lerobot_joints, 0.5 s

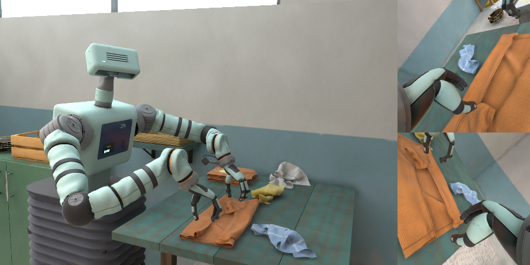R joints 51 42 -31 110 74 -97 56, 538 -126 886, 0 0 -100, 88 47 0, 37, tips 12 15 104, 18 64 105, 3 64 105. L joints 69 51 -57 107 71 -86 81, 557 110 883, -1 0 -100, -97 26 1, 37, tips 12 -15 104, 18 -64 105, 4 -64 105. Torso joints 201. Base. Camera 945 -1120 1324, -40 90 -16, 91 41 3
{"right_j1.pos": 50.8, "right_j2.pos": 41.9, "right_j3.pos": -31.1, "right_j4.pos": 110.4, "right_j5.pos": 74.3, "right_j6.pos": -97.1, "right_j7.pos": 55.6, "right_grip.pos": 46, "right_thumb_x.pos": 12.3, "right_thumb_y.pos": 14.5, "right_thumb_z.pos": 104.3, "right_index_x.pos": 17.7, "right_index_y.pos": 64.0, "right_index_z.pos": 105.2, "right_middle_x.pos": 3.3, "right_middle_y.pos": 64.0, "right_middle_z.pos": 105.1, "left_j1.pos": 69.2, "left_j2.pos": 50.7, "left_j3.pos": -57.0, "left_j4.pos": 107.0, "left_j5.pos": 71.3, "left_j6.pos": -86.1, "left_j7.pos": 80.6, "left_grip.pos": 46, "left_thumb_x.pos": 12.5, "left_thumb_y.pos": -15.1, "left_thumb_z.pos": 104.2, "left_index_x.pos": 17.6, "left_index_y.pos": -64.4, "left_index_z.pos": 105.0, "left_middle_x.pos": 3.8, "left_middle_y.pos": -64.5, "left_middle_z.pos": 105.3, "t1.pos": 201.4, "forward.pos": 0.0, "left.pos": 0.0, "turn_left.pos": 0.0}

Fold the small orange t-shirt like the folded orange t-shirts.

{"right_j1.pos": 48.0, "right_j2.pos": 44.0, "right_j3.pos": -30.3, "right_j4.pos": 114.0, "right_j5.pos": 79.2, "right_j6.pos": -93.6, "right_j7.pos": 45.3, "right_grip.pos": 46, "right_thumb_x.pos": 12.4, "right_thumb_y.pos": 14.2, "right_thumb_z.pos": 104.3, "right_index_x.pos": 17.7, "right_index_y.pos": 64.1, "right_index_z.pos": 105.1, "right_middle_x.pos": 3.3, "right_middle_y.pos": 64.1, "right_middle_z.pos": 105.0, "left_j1.pos": 74.2, "left_j2.pos": 38.6, "left_j3.pos": -58.0, "left_j4.pos": 93.7, "left_j5.pos": 73.7, "left_j6.pos": -77.0, "left_j7.pos": 58.3, "left_grip.pos": 45, "left_thumb_x.pos": 12.6, "left_thumb_y.pos": -14.9, "left_thumb_z.pos": 104.2, "left_index_x.pos": 17.6, "left_index_y.pos": -64.4, "left_index_z.pos": 105.0, "left_middle_x.pos": 3.8, "left_middle_y.pos": -64.6, "left_middle_z.pos": 105.3, "t1.pos": 201.4, "forward.pos": 0.0, "left.pos": 0.0, "turn_left.pos": 0.0}
